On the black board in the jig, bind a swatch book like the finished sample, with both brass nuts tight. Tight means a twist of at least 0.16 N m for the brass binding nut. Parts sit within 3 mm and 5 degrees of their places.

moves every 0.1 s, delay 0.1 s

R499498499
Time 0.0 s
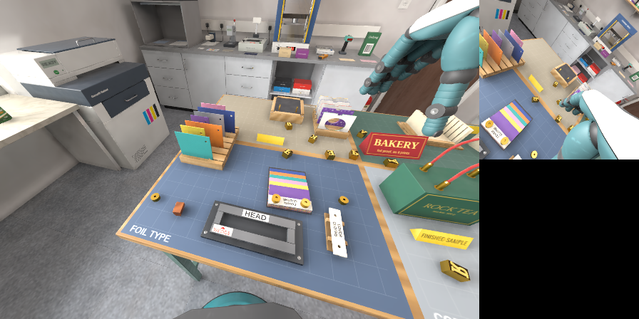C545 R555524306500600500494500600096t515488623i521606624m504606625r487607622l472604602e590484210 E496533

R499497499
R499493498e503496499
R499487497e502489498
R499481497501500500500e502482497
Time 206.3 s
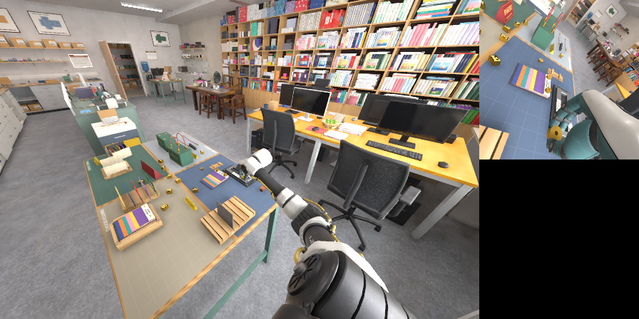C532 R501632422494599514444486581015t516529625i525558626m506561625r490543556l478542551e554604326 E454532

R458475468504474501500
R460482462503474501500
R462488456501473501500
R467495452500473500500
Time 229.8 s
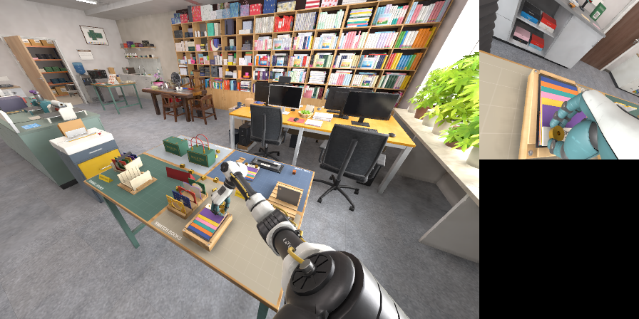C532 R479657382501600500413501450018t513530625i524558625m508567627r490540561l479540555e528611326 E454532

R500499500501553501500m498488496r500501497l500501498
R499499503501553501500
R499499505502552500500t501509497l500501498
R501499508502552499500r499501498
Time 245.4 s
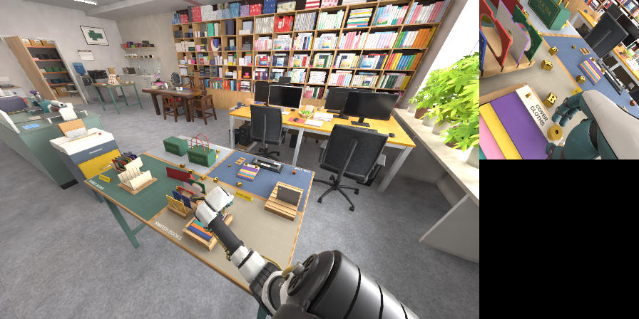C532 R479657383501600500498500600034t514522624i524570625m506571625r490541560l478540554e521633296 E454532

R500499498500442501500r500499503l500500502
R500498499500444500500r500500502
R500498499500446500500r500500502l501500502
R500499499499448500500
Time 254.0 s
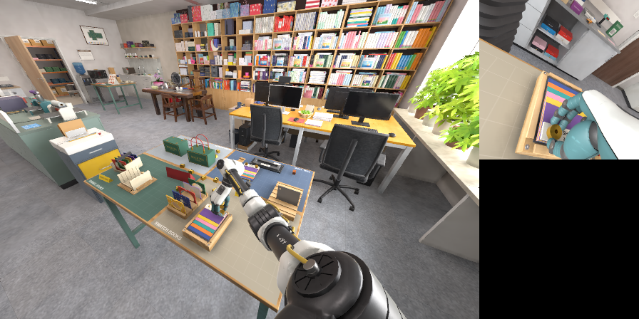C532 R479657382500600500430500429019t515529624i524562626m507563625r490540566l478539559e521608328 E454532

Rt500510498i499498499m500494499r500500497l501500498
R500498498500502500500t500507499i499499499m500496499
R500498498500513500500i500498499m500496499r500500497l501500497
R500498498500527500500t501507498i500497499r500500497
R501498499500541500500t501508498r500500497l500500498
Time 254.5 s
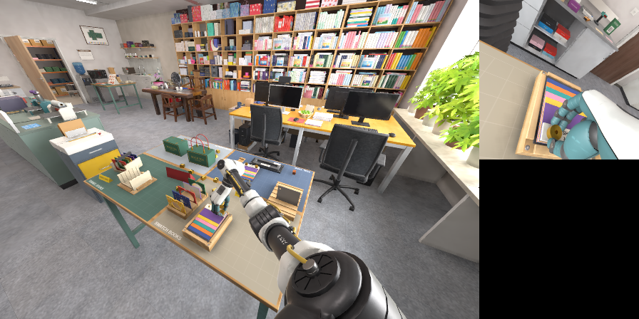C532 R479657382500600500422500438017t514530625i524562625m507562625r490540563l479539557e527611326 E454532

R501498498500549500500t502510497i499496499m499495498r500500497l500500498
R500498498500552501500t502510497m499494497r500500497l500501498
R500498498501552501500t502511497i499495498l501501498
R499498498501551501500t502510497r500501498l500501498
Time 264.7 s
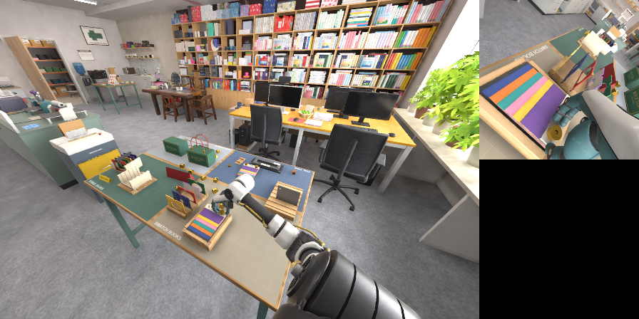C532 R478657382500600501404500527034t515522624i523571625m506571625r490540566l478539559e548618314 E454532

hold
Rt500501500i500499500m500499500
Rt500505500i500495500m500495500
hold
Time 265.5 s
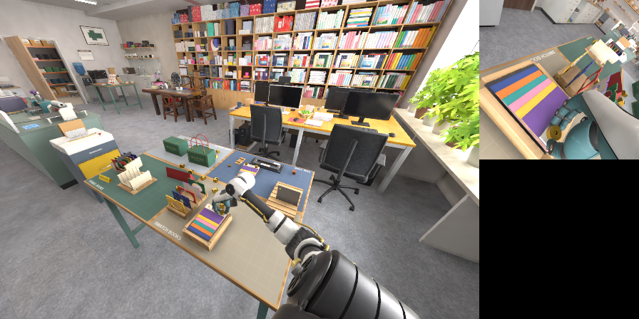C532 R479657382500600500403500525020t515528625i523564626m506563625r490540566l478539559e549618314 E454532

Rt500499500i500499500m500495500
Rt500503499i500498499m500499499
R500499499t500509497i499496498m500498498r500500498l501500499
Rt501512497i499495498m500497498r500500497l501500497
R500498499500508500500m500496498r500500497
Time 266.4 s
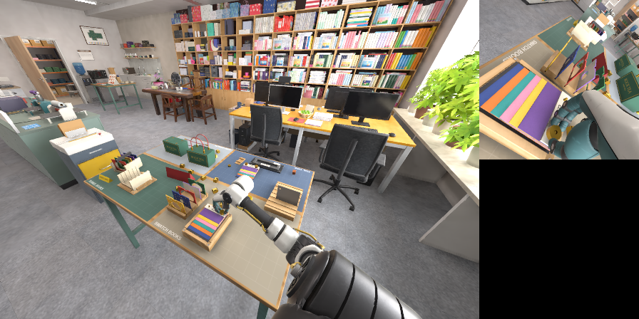C532 R478657383500600500422500562017t512530624i523562625m506562625r490540561l479539555e547624307 E454532

R499498498500554500500l500500498
R499498499500555499500m500494498r500501497l500501498
R500499500501555499500
R500499500501555499500
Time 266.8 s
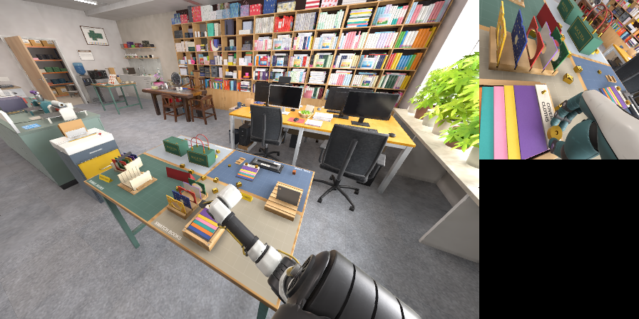C532 R479657383500600500486500599016t513531624i524561625m506561625r490541557l479540552e529632297 E454532

R499498499500554499500t506511497r499501499l500501499
R498498499500549499500
R498498499500541499500t509511497r500501499l500501499
R498498499500528500500
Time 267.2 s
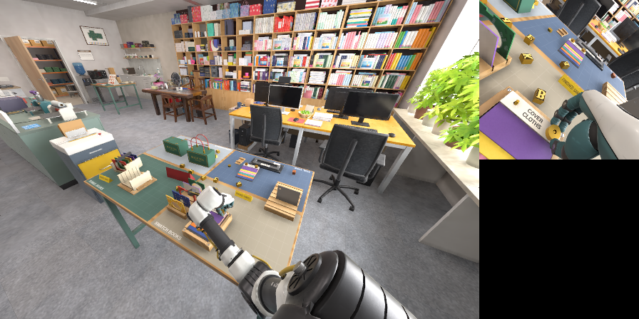C532 R479657383500600500550500587015t511531624i524562625m506560625r490541556l478541551e510631297 E454532

R499498499500513500500
Rr500502499
R500498498500501499500
hold
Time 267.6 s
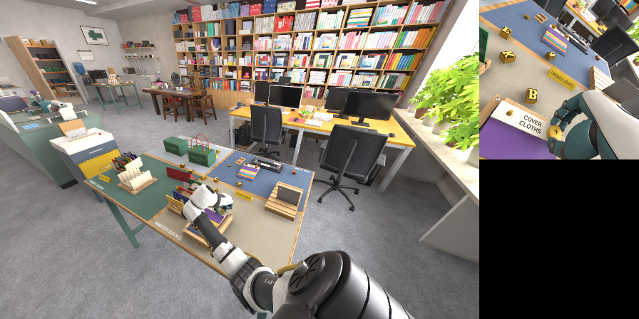C532 R479657383500600500560500580016t515531624i524562625m506561625r490543556l478542551e508630298 E454532

hold
R500498499500491500500t503507499i499495499m500497499
R500498499500479500500t501502500i500499500m500499500
R500499499500465500500t500499500i500501500m500501500
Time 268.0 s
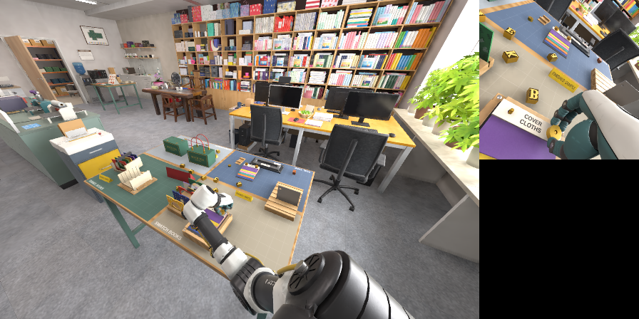C532 R479657383500600500553500585016t516530624i524562625m506561625r490543555l478542551e508630297 E454532

R500499499500454500500t499497500i500503500m500504500
R500499499500448500500t499495500i500506500m500507500r500500501
R500498499500447500500t499492500i500508500m500509500r500499502l500499501
R500498499500447501500t499495500m500506500r500498506l501498505
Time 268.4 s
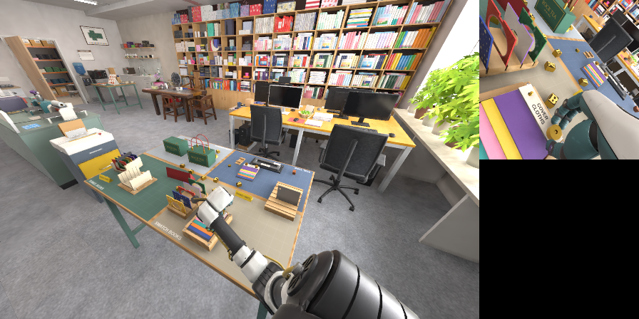C532 R479657383501600500492500600026t516526624i524567626m506567625r490543556l478542551e523633296 E454532

R499498499500447501500t499498500r500496505l500499504
R499498498500446501500r500498506l500499503
R500498499499447500500r500500505l501498503
R500498499499448500500
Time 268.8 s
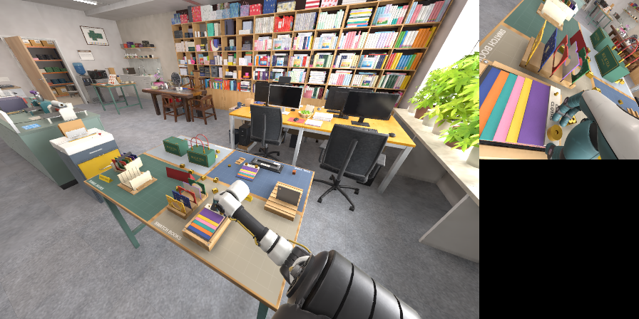C532 R478657382501600500421501561034t515522624i524571626m506571625r490540564l478539556e546624307 E454532

R500497500499448501500r500500502l501499502
R500497500500449501500l500500501
R500498500500449501500
R499498499499449500500l500501501
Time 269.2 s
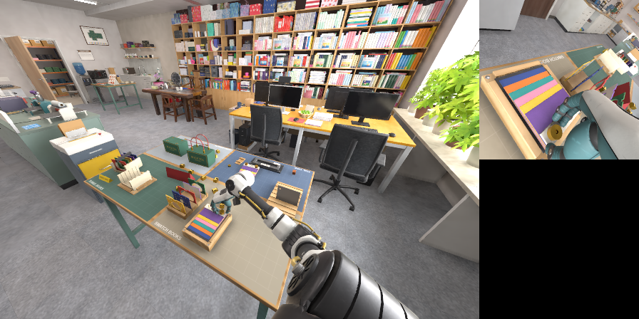C532 R479657382501600501400501503034t515522624i524571625m506571625r491540566l479538558e546617316 E454532

R499498499499448500500
R499497499500453500500l500501501
R499497498500461500500
R500497497500476500500
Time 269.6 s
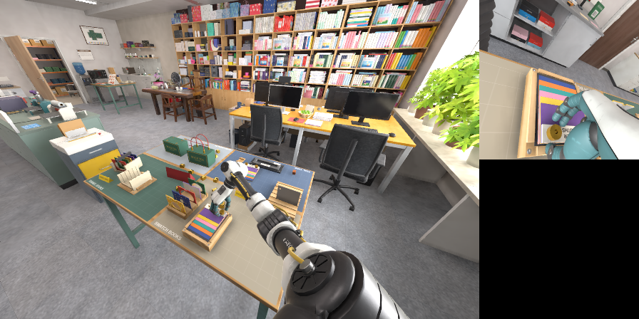C532 R479657382500600500424500435034t515522624i524571625m506571625r491540566l479539559e524609327 E454532

hold
R502498498500498499500
hold
hold
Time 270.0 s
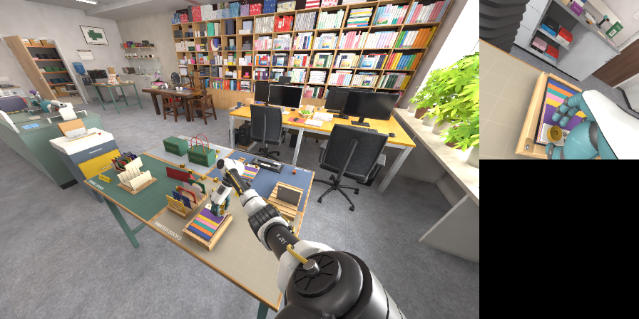C532 R479657382500600500430500429034t515522624i524571625m506571625r490540566l479539559e520608328 E454532

Rt500505500i500494500m500495500
hold
Rt500505500i500494500m500495500
Rt500505500i500494500m500495500
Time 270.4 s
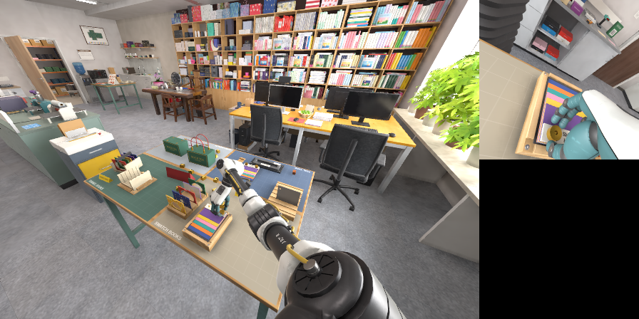C532 R479657382500600500430500429025t515527624i524566626m506567625r490540566l479539559e520608328 E454532

Rt500504500i500494500m500495500
Rt500499500i500494500m500495500
Rt500499500i499499500m500495500
Rt501505499i499497499m500499499
Rt501511497i499496498m500499498r500500498l500500499
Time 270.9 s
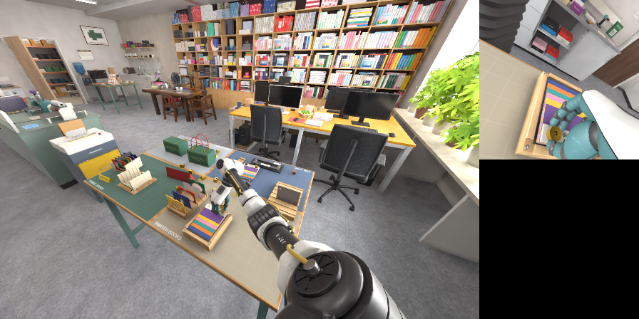C532 R479657382500600500430500429019t515528625i524561626m506561626r490540566l479539559e520608328 E454532

Rt501511497i499495498m500498498r500500497l501500497
R500498499500505500500
R500498499500518500500r500500497l501500497
R500498499501532500500r500500497
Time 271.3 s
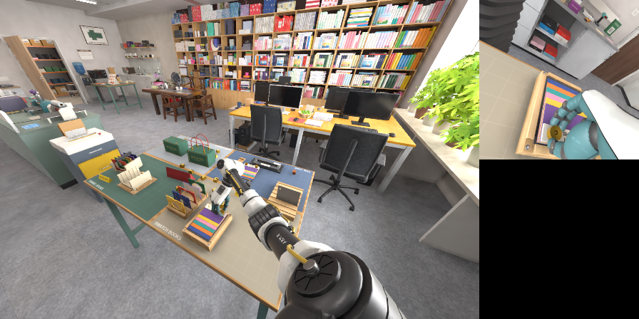C532 R479657382500600500426500433017t514530624i524561626m506562625r491540563l479539557e521608328 E454532

R501498498501544500500l500500498
R500498498501551500500t503510498i499494498m500495498r499500497l500500498
R500498498500552501500t504511498i499493498m499493498l500500498
R499498499500551501500m499492497r500501497l500501498
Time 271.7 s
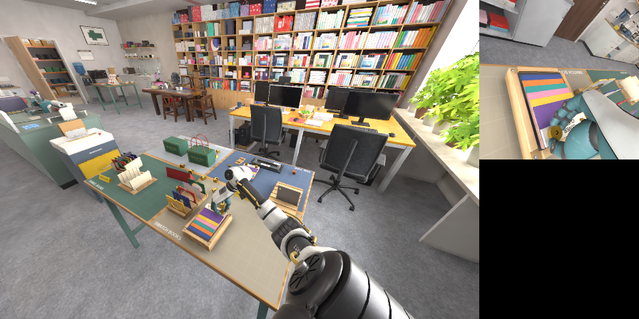C532 R479657382501600500401501488016t513531624i524560625m507563625r490540559l479539554e539615321 E454532

R499498499500550501500r500501498l500501498
R499499500501551500500t505510497
R499499501501552500500
R500500500500554500500i499499500r500501499l500501499
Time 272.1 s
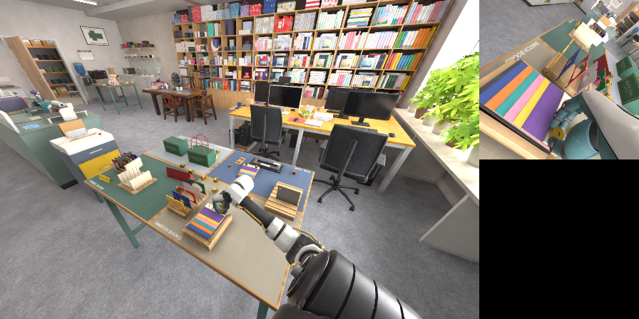C532 R478657382500600500421500562015t515531624i524558625m506563625r490541557l479540552e547624308 E454532

R501499500500556500500
R501498500501557499500
R501498501501558499500t502510497i499496498r499502499l500501500
R500498500500559499500t500506499i499497499m500494498
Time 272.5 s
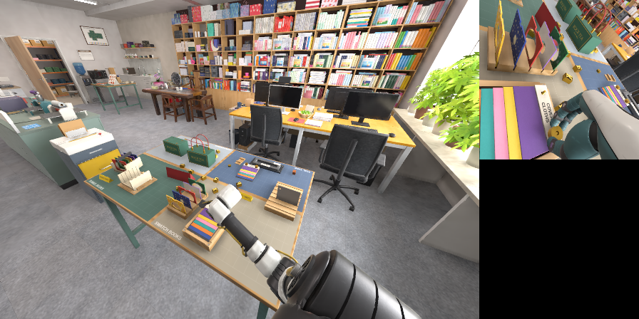C532 R479657383499600500489500599015t515531624i524559625m506563625r490542556l478542551e528633297 E454532

R500498499500558499500t501508498
R500498499500558499500t504510498i499496499
R501499499500553499500t504511497m500493497
R501498499500545499500i499495498
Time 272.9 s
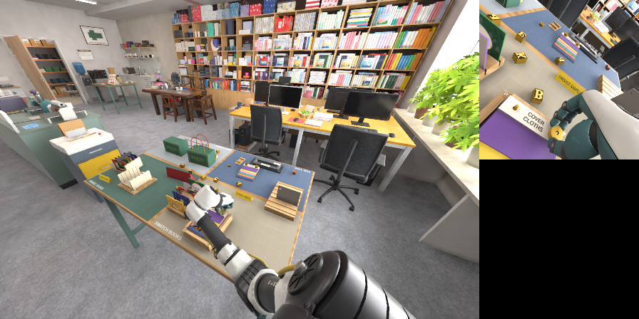C532 R479657383499600500555501583015t515531624i524559625m506563626r490543556l478542551e511631297 E454532

R501498498500531499500m500491496
R501498498501514499500
hold
R501498498500501500500
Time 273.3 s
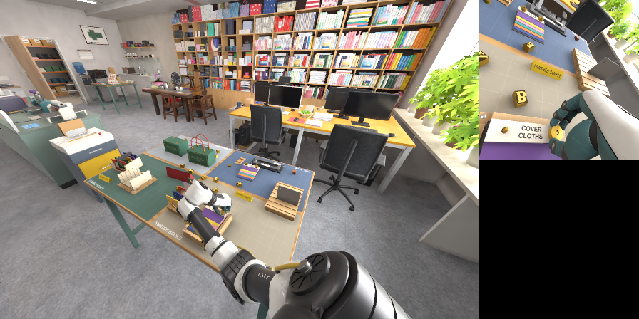C532 R479657382500600501581499558015t513531624i525559625m507563625r490543556l478542551e502626301 E454532

hold
Rt506510498i498496499m499492497
R500498499500498500500t505508498i499497499m499494498
R500498498500491500500t502503500i500499500m500498500
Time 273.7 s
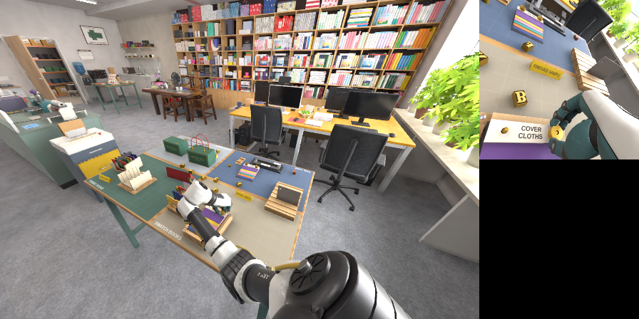C532 R479657383500600500581500558015t513531624i524560625m506563625r490543556l478542551e501626301 E454532

R501498498500482500500t500499500i500501500m501501500
R501498499500470500500t500497500i500503500m501503500
R501499499500459500500t499495500i500505500m500505500
R500498499500454500500t500492500i500510500m500507500r500498504l501498503
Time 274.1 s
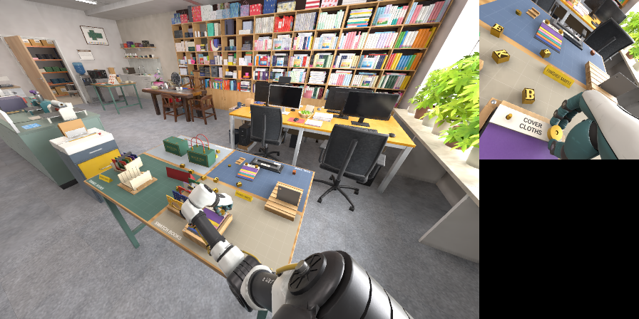C532 R479657383500600500560500580020t513528624i525562625m507565626r490543556l478542551e506629298 E454532

R500498498500453500500t501495500i499508500m500504500r500499504l500499503
R500498498501456500500t502498500i499504500r500498507l500499504
R500498498501462500500
R499498498503477501500r500500503l501498504
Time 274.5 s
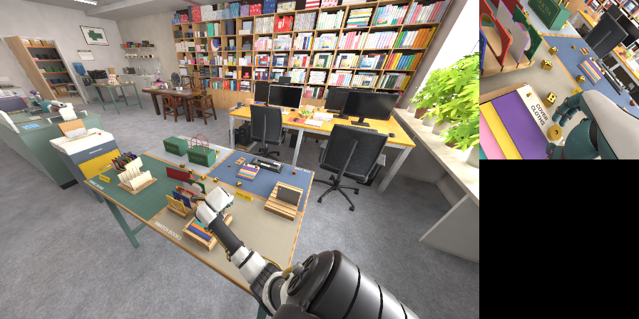C532 R479657383501600501495499600032t514523624i524570625m507570626r490540563l478541555e525633296 E454532

R499499498506491501500r500500502
R499500498505498501500r500500502l501499503
hold
Rr500500501
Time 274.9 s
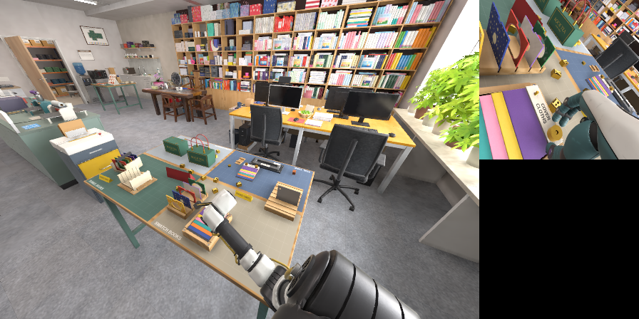C532 R479657382500600506486494599032t515523624i524570625m507570626r490540565l479539559e529634294 E454532

hold
hold
hold
Rt500505500i500495500m499494500
hold
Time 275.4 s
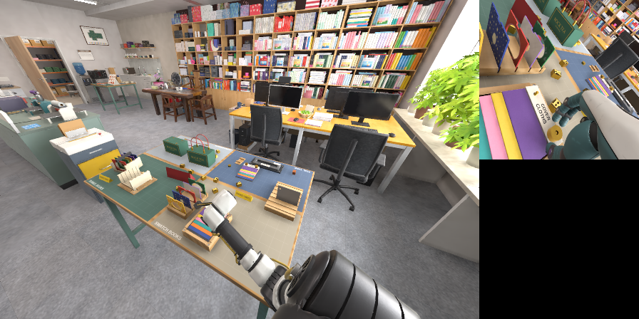C532 R479657383499600506486494599032t515523624i524570625m507570626r490540566l479539559e529634294 E454532

Ri500495500m500494500
Rt500499500i500495500m500494500
R500498499i500495500m500494500
Ri500494500m500499499
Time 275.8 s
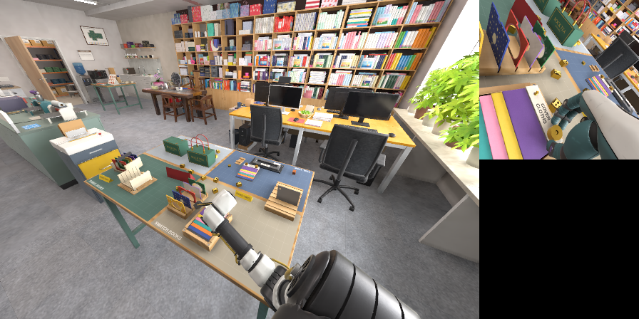C532 R479657383499600506487494599022t515526624i524563626m506563626r490540566l479539559e529634294 E454532

Ri500494500
Rt501504499i499498499m500496498
Rt501512498i498495498m500492498r500500498l500500499
Rt502521494i498491496m499488496r500500497l501500497
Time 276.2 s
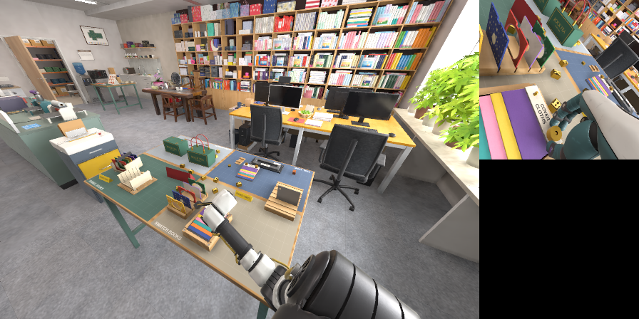C532 R479657382499600506487494599020t515526624i524560626m506562625r490540566l479539559e529634294 E454532

Rt502525491i498487495m499486494
Rr500500497l501501497
R500498499500502500500i497486495m500486494r500500497
R499498499500508500500l500500498
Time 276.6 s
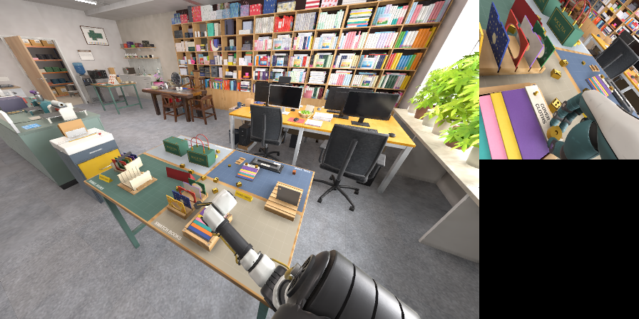C532 R479657382499600506487494599014t515531623i525559625m506560625r490540562l479539556e529634294 E454532

R499498499500515500500r500500497l500500498
R499498499500520500500
R499498499500521500500t504524491i497487495m499485493r500501497l500501498
R500498499500521500500
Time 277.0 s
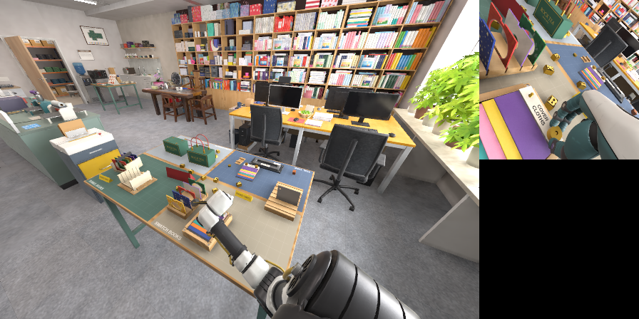C532 R479657382500600506504494600014t513530623i524558625m507560626r490540559l479540553e523634293 E454532

R501498499500521500500
R501498498500521499500t509524491i497489495m498484492r500501499l500501499
R501498498500521499500
R501498498500521500500
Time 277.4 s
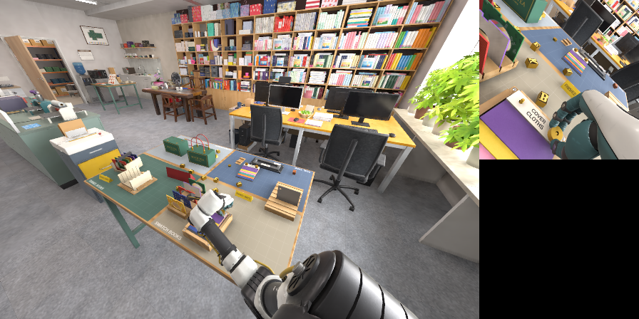C532 R479657383502600506533494594013t510531623i525557625m506560626r490541557l478541552e515633293 E454532

R501498499501520500500t511524491r500501499
R501498499501513500500
R501498498500506500500
Rt513524491
